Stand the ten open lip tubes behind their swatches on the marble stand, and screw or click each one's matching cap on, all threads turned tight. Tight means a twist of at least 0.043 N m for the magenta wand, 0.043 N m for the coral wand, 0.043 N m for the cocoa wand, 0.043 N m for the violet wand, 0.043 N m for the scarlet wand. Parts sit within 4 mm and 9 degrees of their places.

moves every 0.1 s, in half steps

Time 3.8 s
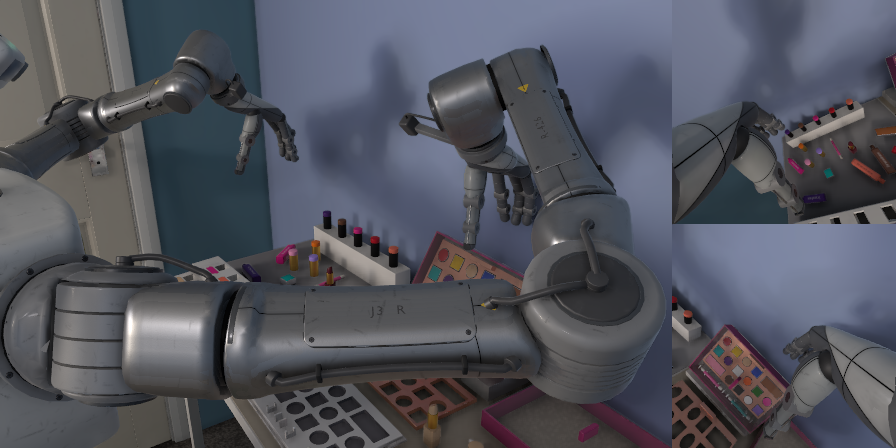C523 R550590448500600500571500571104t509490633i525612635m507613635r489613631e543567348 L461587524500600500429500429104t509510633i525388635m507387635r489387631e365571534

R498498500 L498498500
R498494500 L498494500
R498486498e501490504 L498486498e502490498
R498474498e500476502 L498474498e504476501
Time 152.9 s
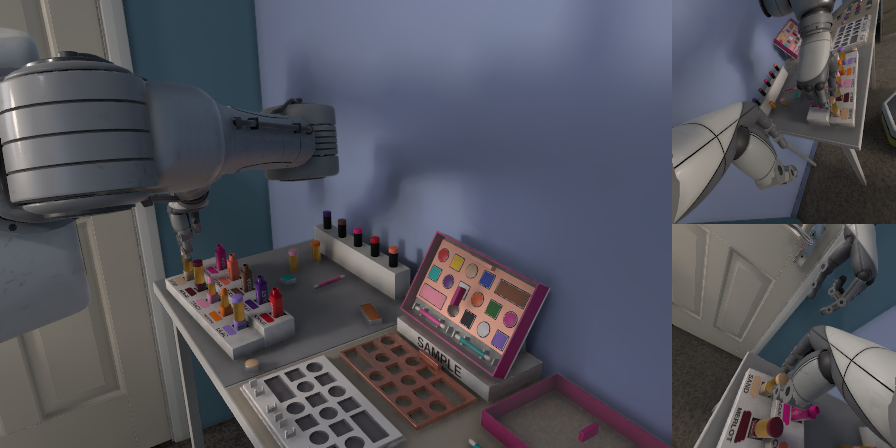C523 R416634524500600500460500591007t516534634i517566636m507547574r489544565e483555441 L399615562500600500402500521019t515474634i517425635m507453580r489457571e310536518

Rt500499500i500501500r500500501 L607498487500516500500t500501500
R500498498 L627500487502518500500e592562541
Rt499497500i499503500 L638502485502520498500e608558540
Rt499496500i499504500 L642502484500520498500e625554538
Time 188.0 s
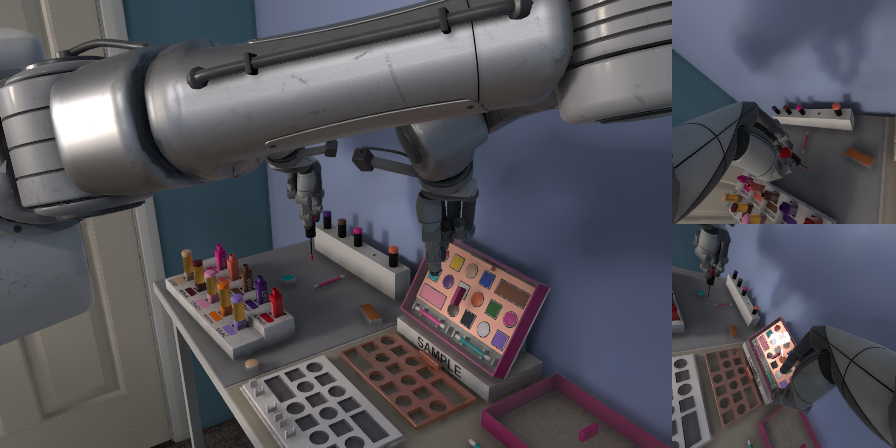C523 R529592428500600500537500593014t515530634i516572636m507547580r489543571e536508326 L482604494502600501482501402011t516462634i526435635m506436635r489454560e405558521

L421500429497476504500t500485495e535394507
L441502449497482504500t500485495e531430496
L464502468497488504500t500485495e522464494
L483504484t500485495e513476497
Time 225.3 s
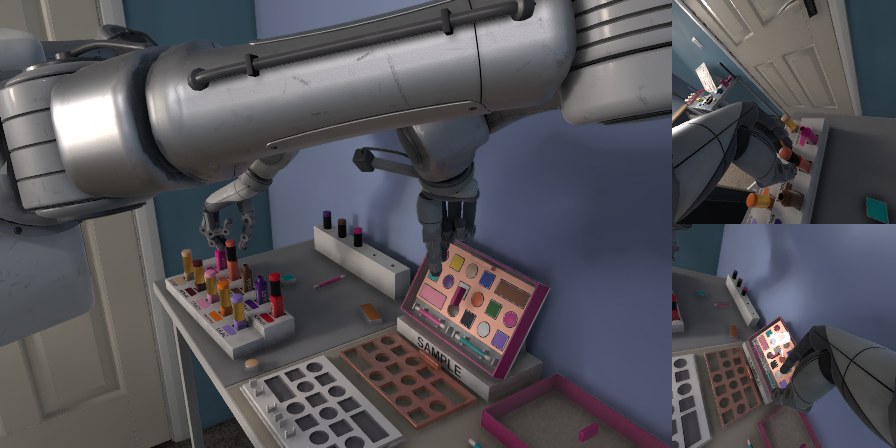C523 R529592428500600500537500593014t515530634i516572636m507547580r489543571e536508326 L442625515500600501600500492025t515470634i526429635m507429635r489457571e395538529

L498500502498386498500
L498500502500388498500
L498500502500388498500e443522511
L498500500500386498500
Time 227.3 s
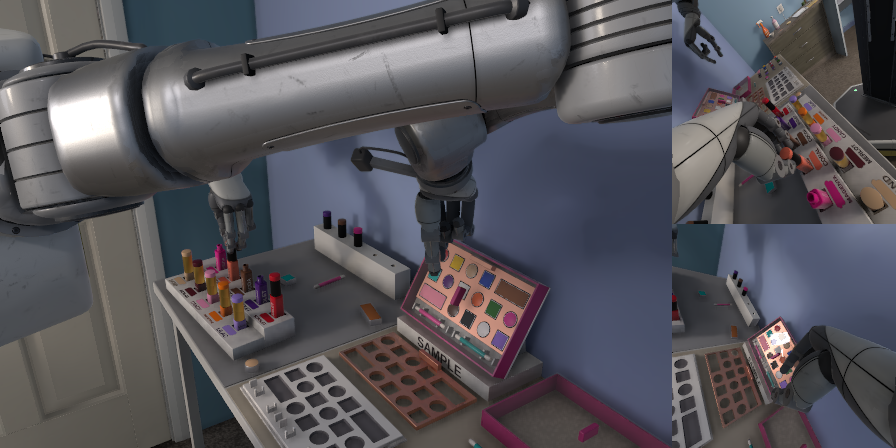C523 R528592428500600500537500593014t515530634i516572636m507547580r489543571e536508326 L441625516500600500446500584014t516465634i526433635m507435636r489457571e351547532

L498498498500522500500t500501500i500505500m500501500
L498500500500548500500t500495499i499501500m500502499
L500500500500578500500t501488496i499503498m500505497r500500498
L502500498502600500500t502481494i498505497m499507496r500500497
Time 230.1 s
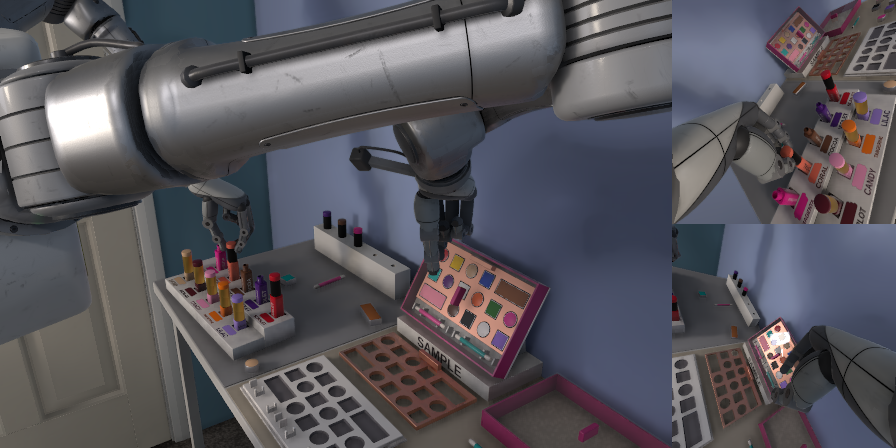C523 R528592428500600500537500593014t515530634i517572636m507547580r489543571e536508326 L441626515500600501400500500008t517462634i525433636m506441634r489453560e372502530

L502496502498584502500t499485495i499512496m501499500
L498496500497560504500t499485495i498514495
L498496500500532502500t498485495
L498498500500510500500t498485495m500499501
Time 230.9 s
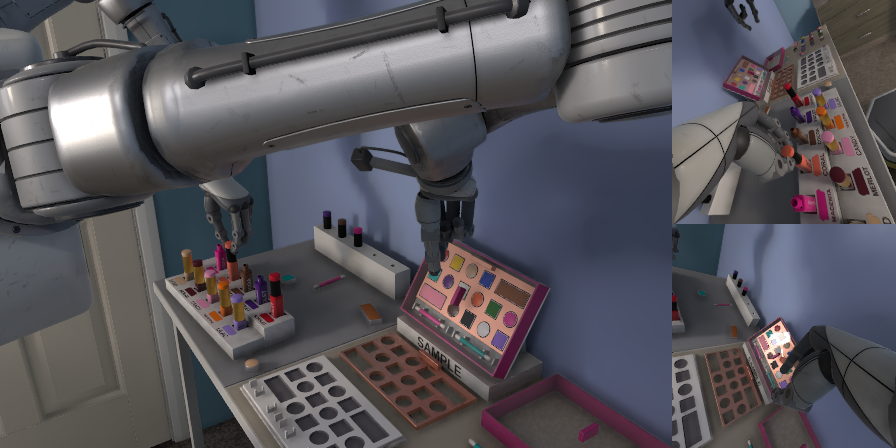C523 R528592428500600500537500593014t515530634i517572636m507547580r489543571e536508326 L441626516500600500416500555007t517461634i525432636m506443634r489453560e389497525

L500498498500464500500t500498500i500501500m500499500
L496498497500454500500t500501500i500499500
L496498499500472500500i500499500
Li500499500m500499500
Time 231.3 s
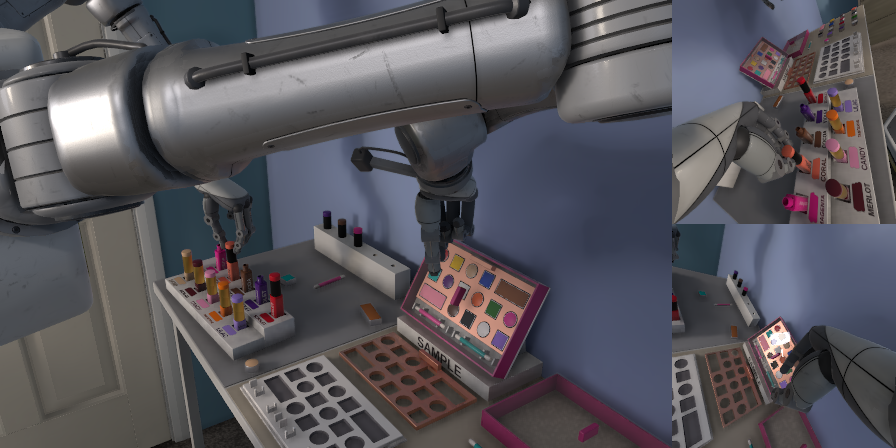C523 R528592428500600500537500593014t515530634i516572636m507547580r489543571e536508326 L441626516499600500406499533010t516463634i525431636m506442634r489453560e382497527

L500498500t500501500m500498500
Lt499504500i499496500m500495501
Lt499508500i499492499m500485501r500502504
Lt498510500i500492499m500485501r500501505
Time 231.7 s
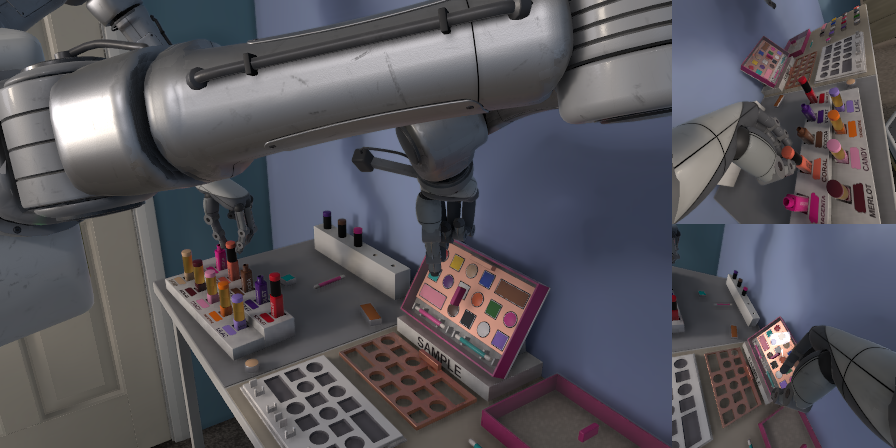C523 R529592428500600500537500593014t515530634i517572636m507547580r489543571e536508326 L441626516499600500406499533019t516466634i525427636m506436634r489454561e382497527

Li501496500r500501506
L498492500i501500500m500496501r500501506
L498478498i500502500r500501505
L507466506500490498500i500502500r500502504
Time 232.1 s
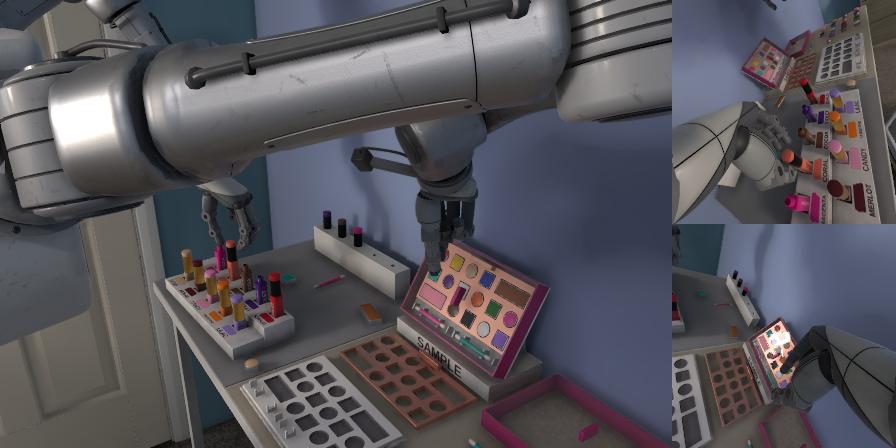C523 R529592428500600500537500593014t515530634i516572636m507547580r489543571e536508326 L441623516500600500406500533033t515473634i526423635m506425635r489455569e382495526

L527458528500468500500r500501503
L547460552500446500500
L564474568500430500500
L572488576500420500500
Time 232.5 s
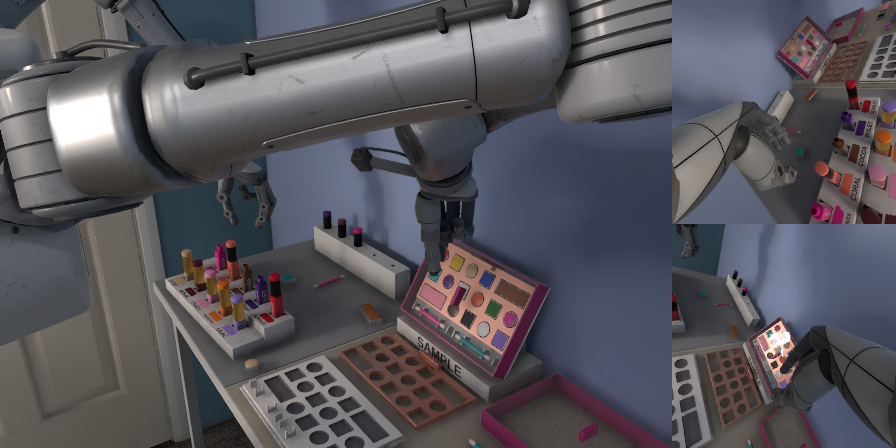C523 R528592428500600500537500593014t515530634i517572636m507547580r489543571e536508326 L451616526500600500400500497033t515474634i526424636m506425635r489457571e384491524

L575496581500416498500
L577498581502414498500e525556515
L575500581502414498500e525574519
L572504578502416498500e552570506
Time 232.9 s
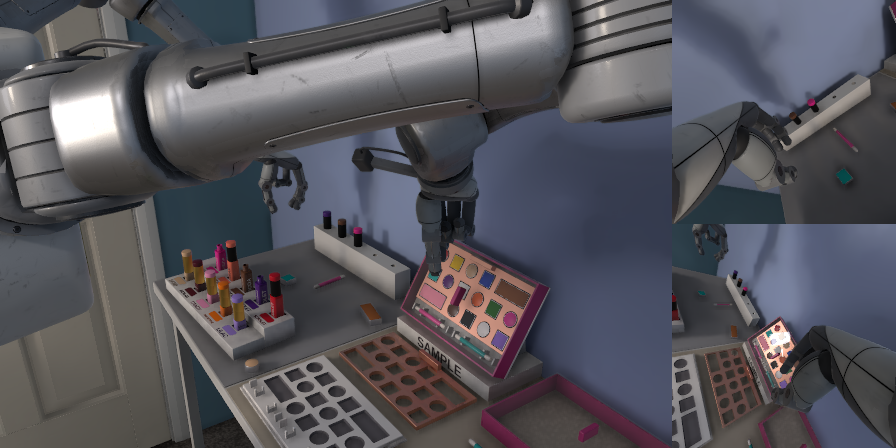C523 R529592428500600500537500593014t515530634i516572636m507547580r489543571e536508326 L466616541499600500417499444033t515474634i526424636m506425635r489456571e390500526

L572508580502416498500
L572512576502418498500
L566518566502426498500
L553524552502442498500
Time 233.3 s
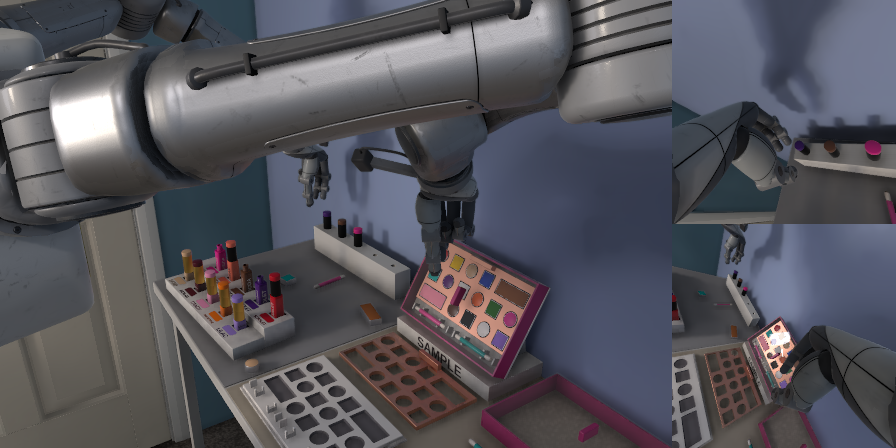C523 R529592428500600500537500593014t515530634i517572636m507547580r489543571e536508326 L484618560500600499470499404033t515474634i526424636m506425635r489456571e408514523

L530526533502464498500
L511522515502482498500
L499514506
L498506502
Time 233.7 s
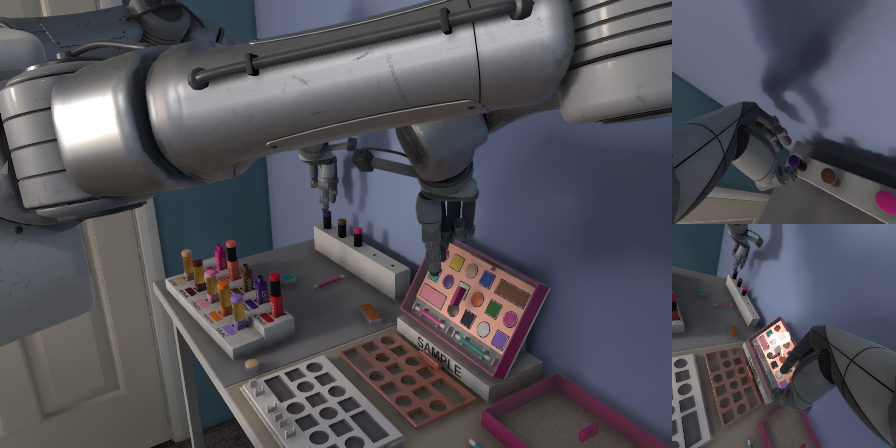C523 R529592428500600500537500593014t515530634i517572636m507547580r489543571e536508325 L488623564500600500488500401033t515474634i526424636m506425635r489456571e415522520

hold
L498502500
hold
hold
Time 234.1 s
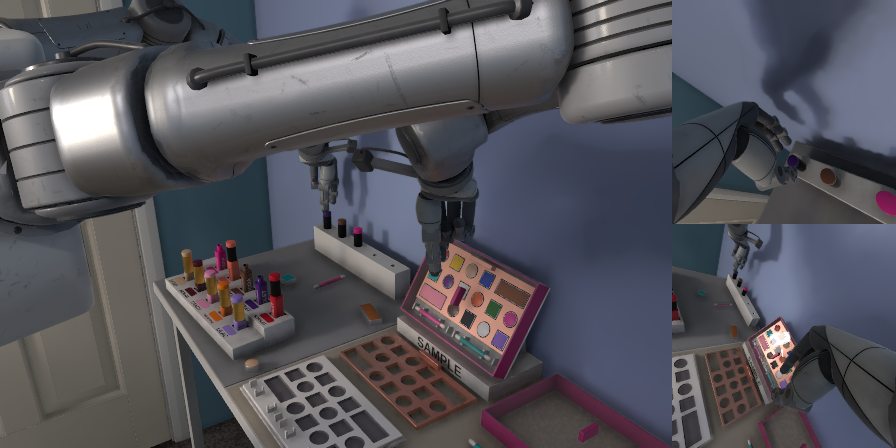C523 R529592428500600500537500593014t515530634i516572636m507547580r489543571e536508325 L489624564500600500488500401033t515474634i526424636m506425635r489456571e415523520

hold
hold
L494496499
hold
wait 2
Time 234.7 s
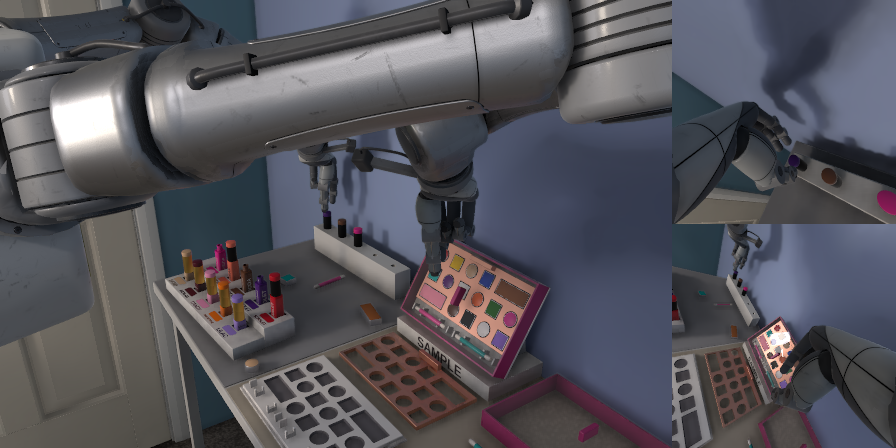C523 R529592428500600500537500593014t515530634i516572636m507547580r489543571e536508325 L488624564500600500488500401033t515474634i526424636m506425635r489456571e415522520

L496514499t500498500i500503500m500503500
L494528501t501496500i500505500m500505500
L494530501i500505500m500505500
L496522499t501496500i500506500m500505500
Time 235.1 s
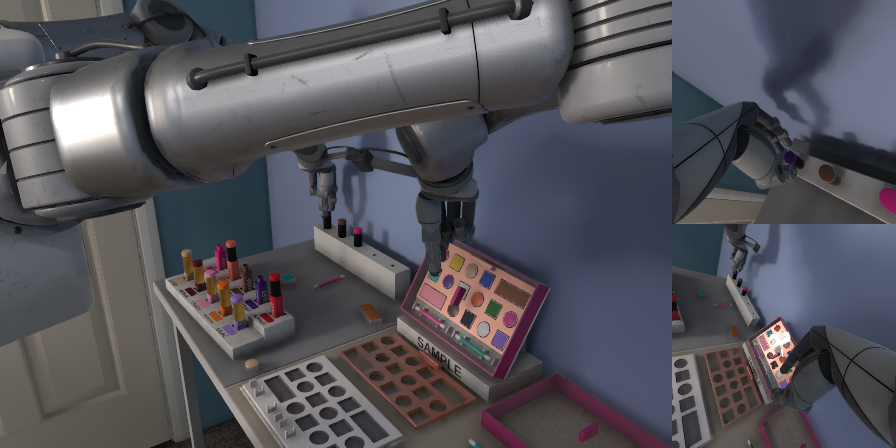C523 R529592428500600500537500593014t515530634i516572636m507547580r489543571e536508325 L488628565500600500488500401025t515471634i526429636m506429635r489456571e416526520

L496512497t500497500i500505500m500505500
L496504499t500497501i500506500m500505500
Lt500497501i500506500m500505500
Lt501496500i500506500m500505500
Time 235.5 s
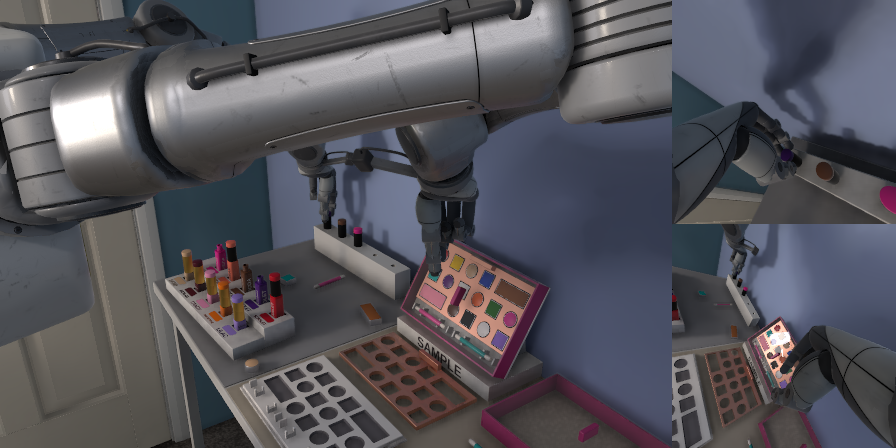C523 R529592428500600500537500593014t515530634i517572636m507547580r489543571e536508325 L488630565500600500488500401016t516467635i526435636m506435636r489456571e416528520

Lt501494500i500506500m500505500
L498496500t500498499i500501499m500505499
L498482498m500506499
L496464497t501492498i499506498m500502499
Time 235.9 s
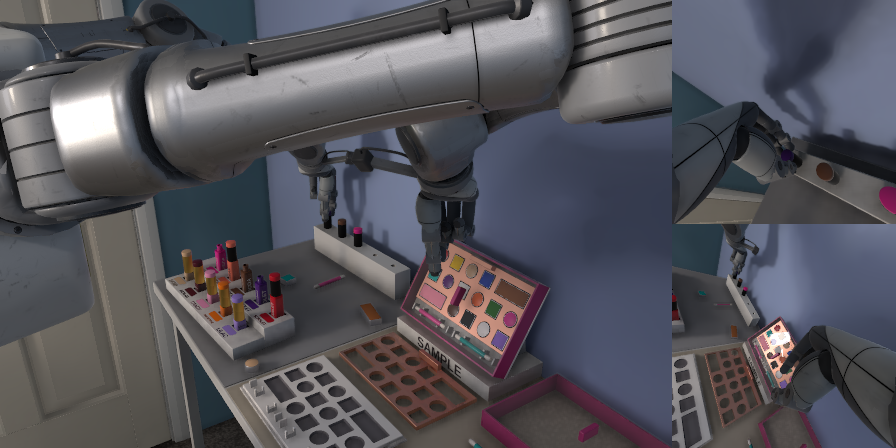C523 R529592428500600500537500593014t515530634i516572636m507547580r489543571e536508325 L488629565500600500488500401013t516467635i526437636m506440636r489456571e416526520

L496432497t502485496i498509498m500503498r500500497
L493408493500494500500t502483496i498509498m500504498
L482408466500470500500t502484495i498509497m500505497r500500497
L470426435500446500500t502483495i498511497m500506497r500500497
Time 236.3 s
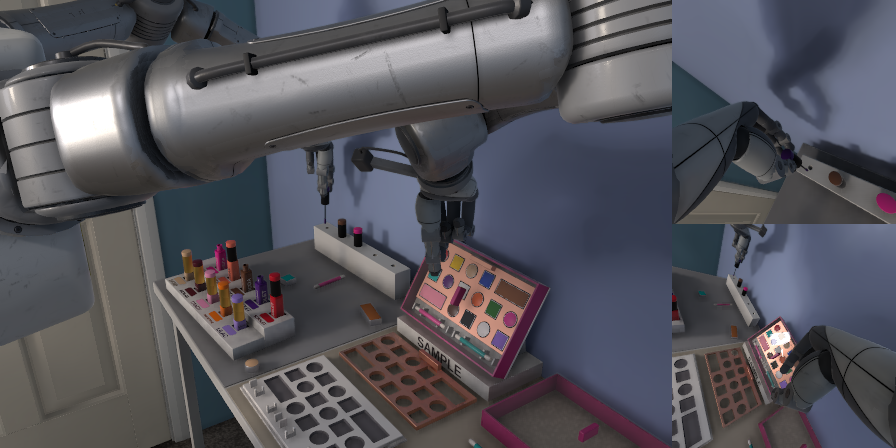C523 R528592428500600500537500593014t515530634i516572636m507547580r489543571e536508325 L486613562501600500497501400010t516465635i526437636m507440635r489456569e413513520

L465450413500432502500t502482494i498512496m499508496r500500497e533456470
L462470405498424502500t502481494r500500497e541476468
L461484402498420502500t502481494r500499497
L459490402498418502500t502481494m500506497r500499497
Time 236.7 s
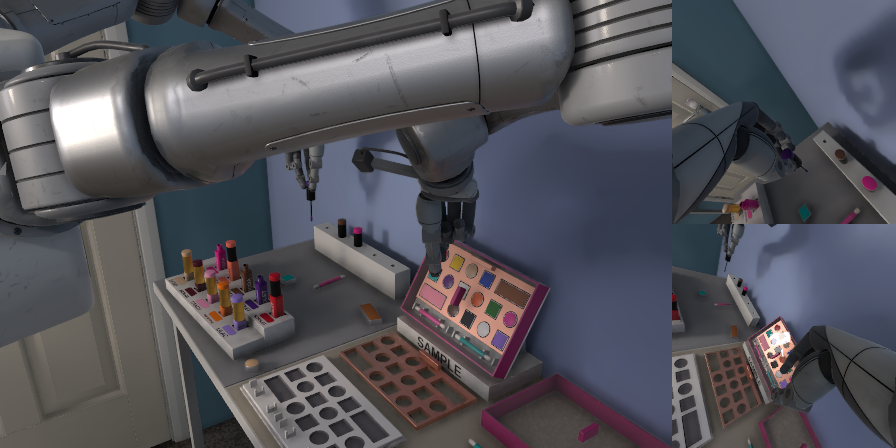C523 R529592427500600500537500593014t515530634i516572636m507547580r489543571e536508326 L479605542501600501549500413009t516465635i527438636m506441635r489456565e419505514

L457494401498418502500t502481494r500499497
L457496401498418502500t502481494r500499497
L459498402498418502500t502481494
L459500402498420502500t502481494i496512495r500499498
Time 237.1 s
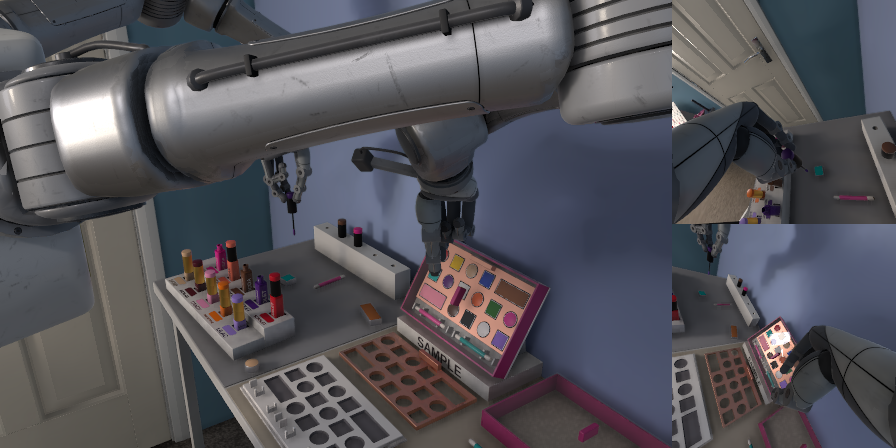C523 R529592428500600500537500593014t515530634i516572636m507547580r489543571e536508326 L470603521501600502590499457009t516465635i527438636m506441635r489455561e422507512

L459502402496420501500t502481494r500499499e499516506
L458502406496420501500t502481494
L461502410496424501500t502481494
L465502419496432501500t502481494
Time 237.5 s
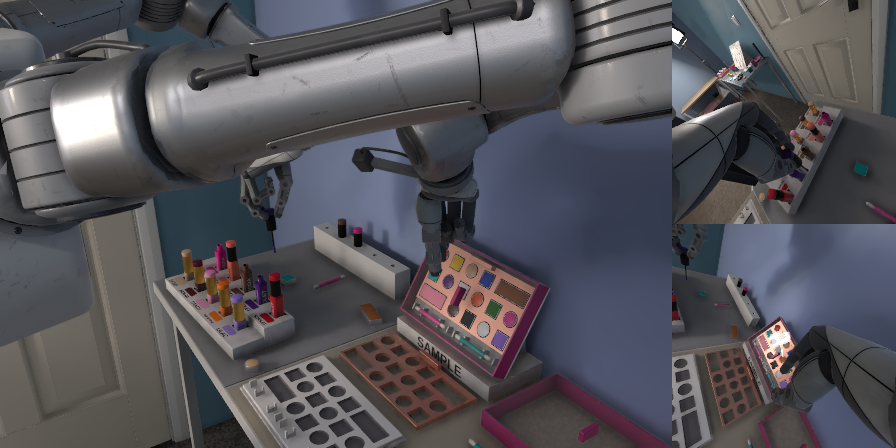C523 R529592428500600500537500593014t515530634i516572636m507547580r489543571e536508326 L463604503501600502600499507009t516465635i526438636m506441635r489454560e419508515

L473502441498450502500t502481494
L481504463498468502500t502481494
L489506482t502481494
L495506493498496500500t501481494
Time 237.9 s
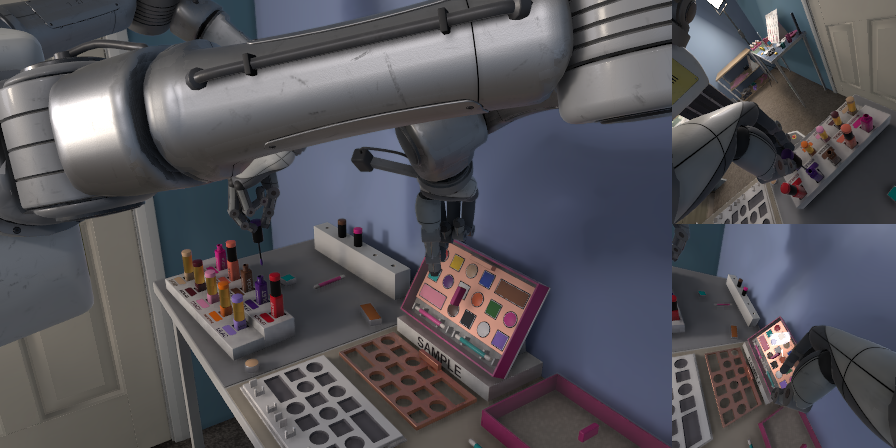C523 R529592428500600500537500593014t515530634i517572636m507547580r489543571e536508326 L458605492500600501592500539009t516465635i526438636m506441635r489454560e415510518

Lt501481494
Lt501481494
L496500501498500500500t501481494
Lt501481494
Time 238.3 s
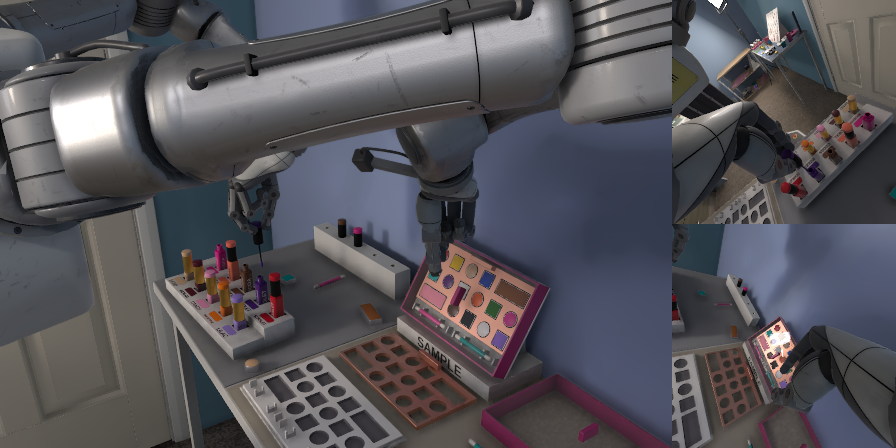C523 R529592428500600500537500593014t515530634i516572636m507547580r489543571e536508326 L458605492500600500592500539009t516465635i526438636m506441635r489454560e415510518

Lt501481494
Lt501481494m500505498
Lt501481494
Lt501481494
L498502498502500502500t501482494
L497510493505500507500t501482494
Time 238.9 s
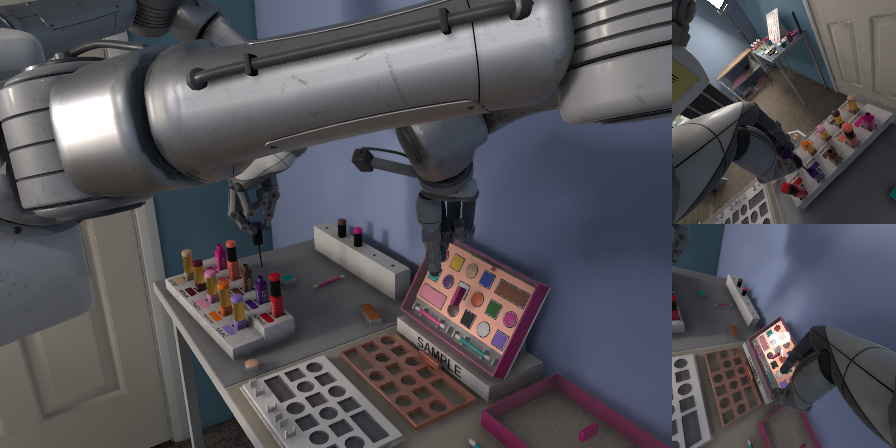C523 R529592428500600500537500593014t515530634i516572636m507547580r489543571e536508326 L458606492499600500592501539009t516464635i526437636m506441635r489454560e416511518

L497516493505500507500t501482494
L497520495503500505500t501482494
L496520497t501482494
L496520499t501482494
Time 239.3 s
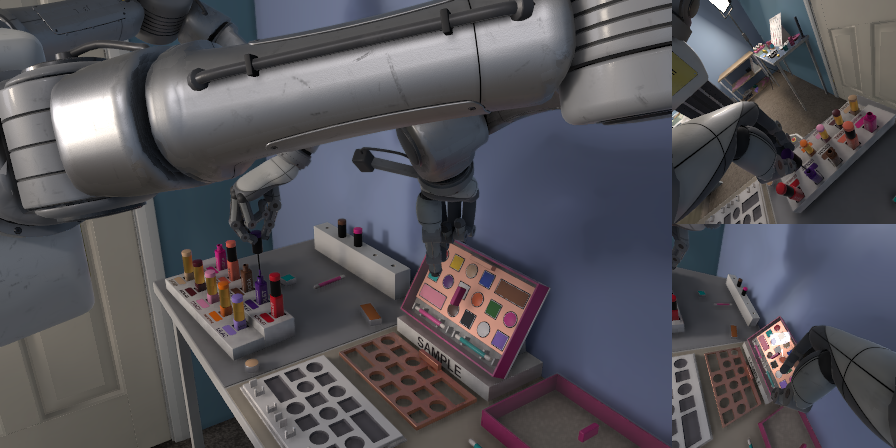C523 R529592428500600500537500593014t515530634i516572636m507547580r489543571e536508326 L458610491495600503592504539009t516464635i526437636m506441635r489454560e419514516

L496522501t501482494
L496528499t501482494
L498534500t501482494
L498536500t500482494
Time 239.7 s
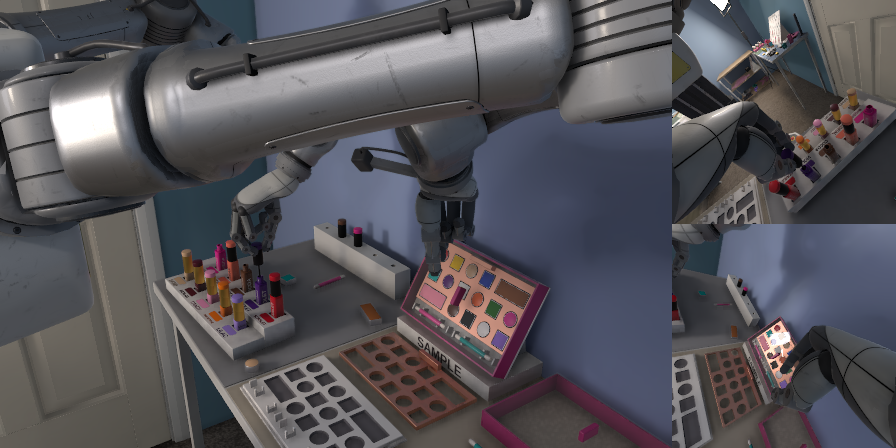C523 R529592428500600500537500593014t515530634i517572636m507547580r489543571e536508326 L458615491495600503592504539009t516464635i526437636m506441635r489454560e421518516

L496536499t500482494
L496530499t500482494
L498522502t500482494
L498514502t500482494
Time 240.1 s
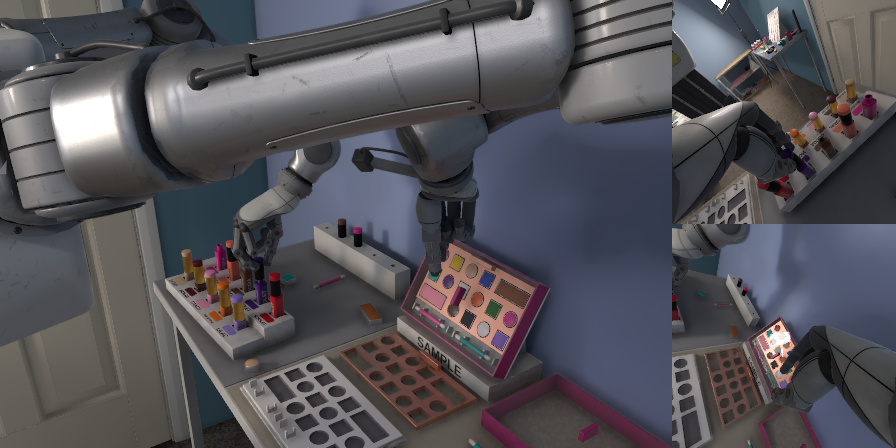C523 R529592428500600500537500593014t515530634i517572636m507547580r489543571e536508326 L458623491495600503592504539009t516464635i526437636m506441635r489454560e422523515

L496508499t500482494
L496504499t500482494
L496504499500514500500t500482494
L496504499500536500500t500482494e527492479
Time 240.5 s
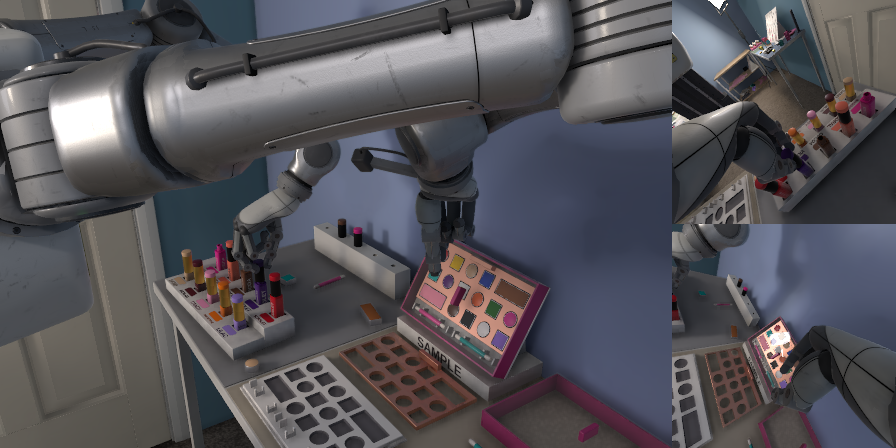C523 R529592428500600500537500593014t515530634i516572636m507547580r489543571e536508326 L458624491495600503592503538009t516464634i526438636m506441635r489454560e423524515

L496504499500566500500t500482494
L494504501500594500500t500482494
L494504501502610500500t500482494
L494504501502616500500t500482494
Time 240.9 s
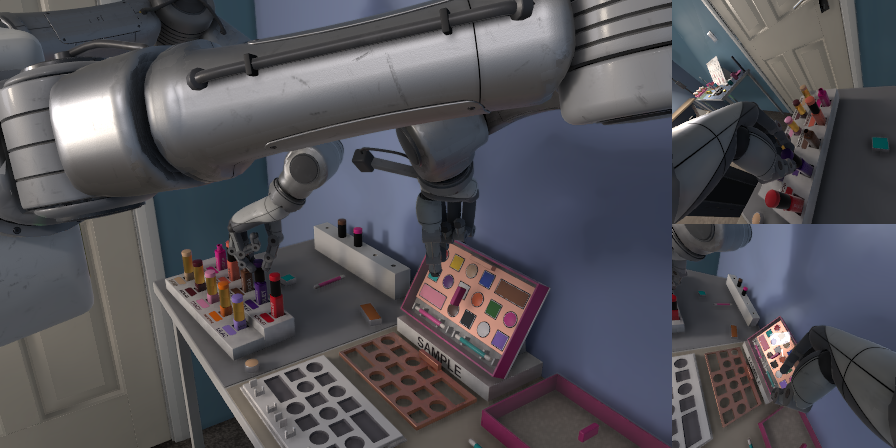C523 R529592427500600500537500593014t515530634i516572636m507547580r489543571e536508326 L457624491498600505596503473009t516465634i526438636m506441635r489454560e430517508

L493502503502618500500t500482494e528454463
L495504505500618500500t500482494
L495504503500616502500t500482494e517454469
L495502503502616502500t500481494
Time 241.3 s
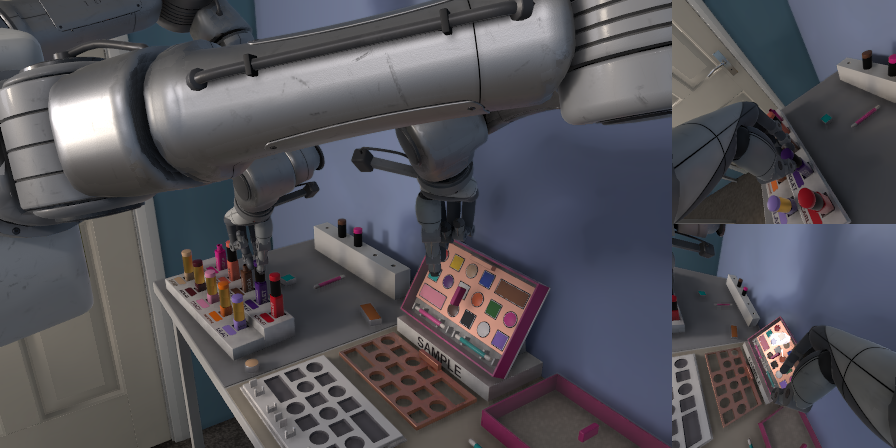C523 R529592428500600500537500593014t515530634i517572636m507547580r489543571e536508326 L457625492503600505551503414009t516465634i526438636m506441635r489454560e434506501

L497502504502616500500t500481494
L498502502500616500500t500482494e483470505
L498504502500614500500t500482494e455486540
L498504502500614500500t499482494e409506586
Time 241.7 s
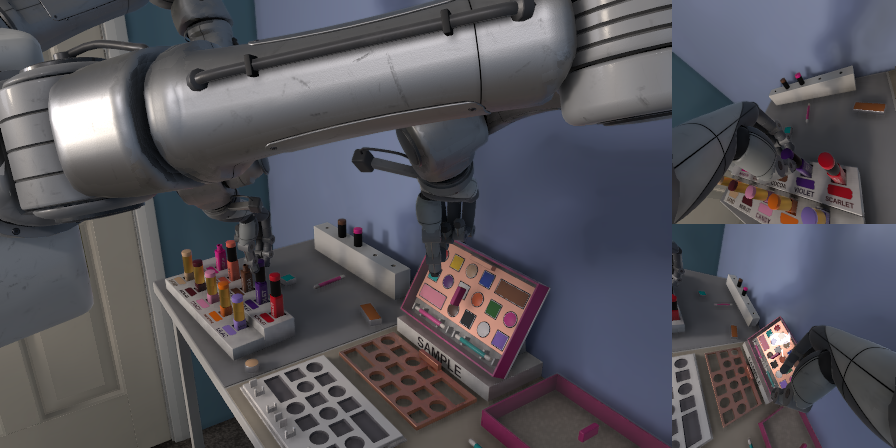C523 R529592427500600500537500593014t515530634i516572636m507547580r489543571e536508326 L458625492505600501457503410009t516465634i526438636m506441635r489454560e429499503

L498504502500610500500t499482494e372524609
L498504502500602498500t499482494e357530603
L498502502498582498500t499481494m500504498e379528573
L498502502498554498500t499481494e420522543
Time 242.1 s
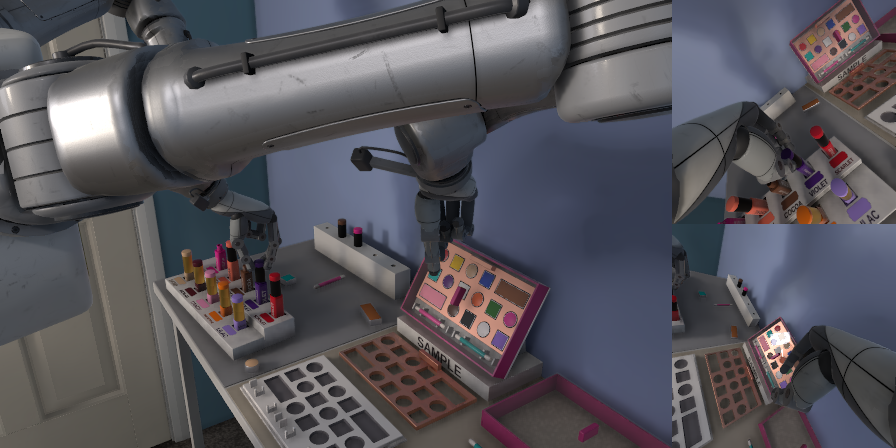C523 R528592428500600500537500593014t515530634i517572636m507547580r489543571e536508326 L458625492504600498408503462009t516465634i526438636m506441635r489454560e403503522

L498504500498552498500t499482494e437518530
L500504498498576500500t499482494e444510523
L500504500498598500500t499482494e472494509
L500504502498606500500t499482494
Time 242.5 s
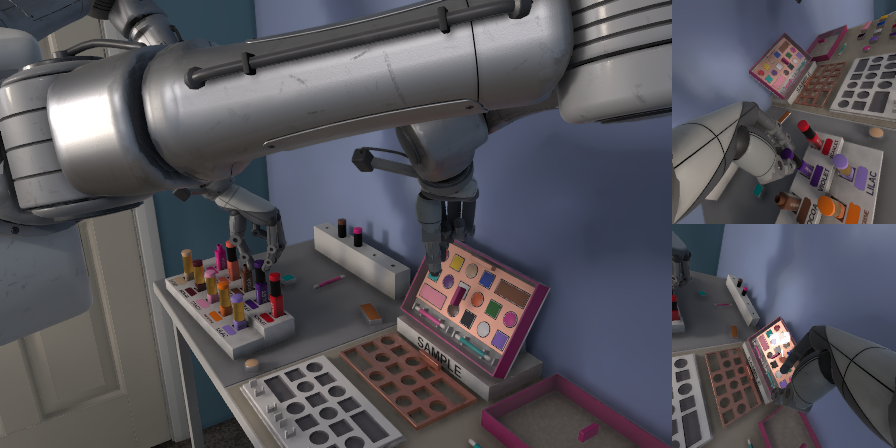C523 R529592427500600500537500593014t515530634i516572636m507547580r489543571e536508326 L458625492502600496400503505009t516464634i526438636m506441635r489454560e394503526

L498504500498608500500t499482494e573474464
L498504498500612500500t499482494e612480443
L503502496498600500500t499482494e615492438
L500502498500578502500t499482494
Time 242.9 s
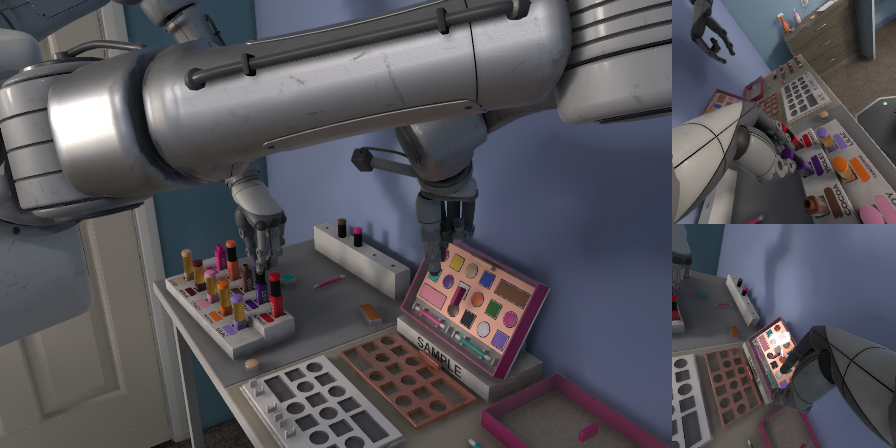C523 R529592428500600500537500593014t515530634i516572636m507547580r489543571e536508326 L459625492499600495441504581009t516464634i526437636m506441635r489454560e412497516

L498502500500550502500t499482494
L496502501500522500500t499482494
L496502501500506500500t499482494
Lt499482494
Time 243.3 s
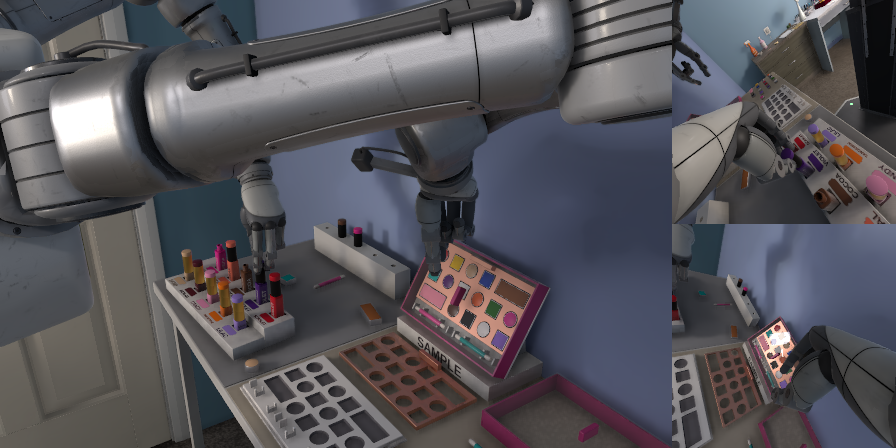C523 R528592428500600500537500593014t515530634i516572636m507547580r489543571e536508326 L459625492498600495461503592009t516464634i526437636m506440635r489454560e418498512

Lt498482494
Lt499491497i499507498m500502499
L496502499500498500500t500499500i500501500m500501500
Lt500501500i500499500m500499500
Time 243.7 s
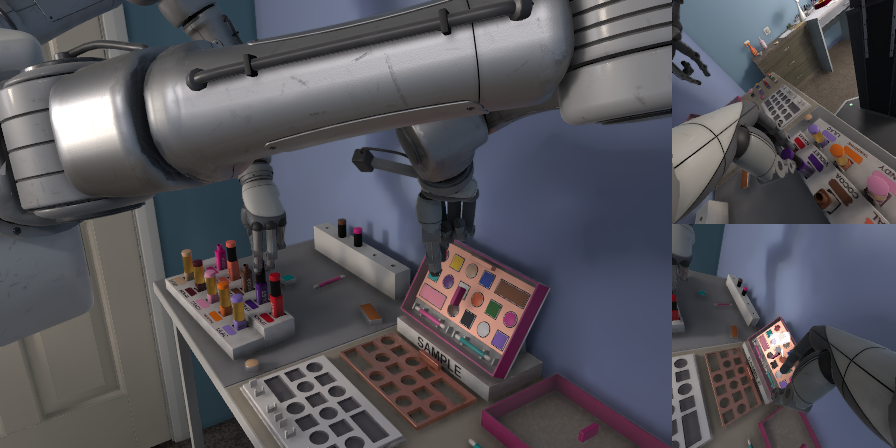C523 R529592428500600500537500593014t515530634i517572636m507547580r489543571e536508326 L459625491497600495461503592010t516465634i526437636m506440635r489454560e418498512

hold
Lt500501500i499499500m500498500
Li499499500m500498500
L498500500t499504499i499495499m500494500
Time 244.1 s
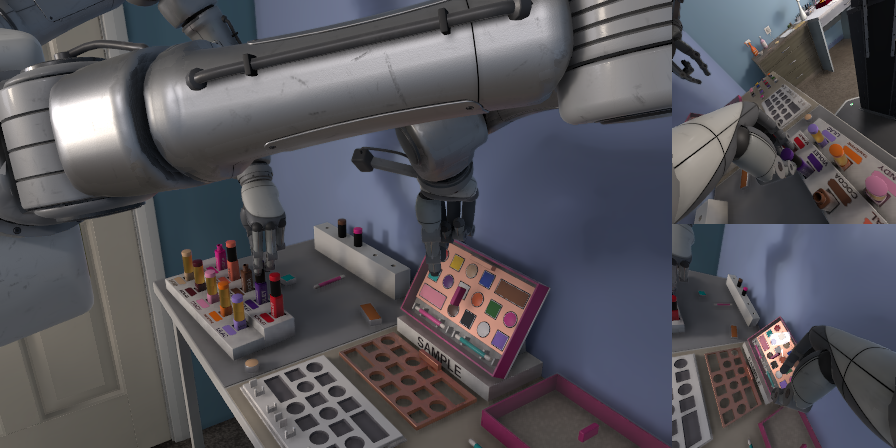C523 R529592428500600500537500593014t515530634i516572636m507547580r489543571e536508326 L459625492497600495460503592014t516467635i526435637m506439635r489454560e418498512

Lt499507499i500490498m500489500r500502505
L496498499502488498500t499505500i500492499m500491501r500501506
L496498499509466496500t500501500i500497500r500501506
L496498499511438496500t500498500r500501506
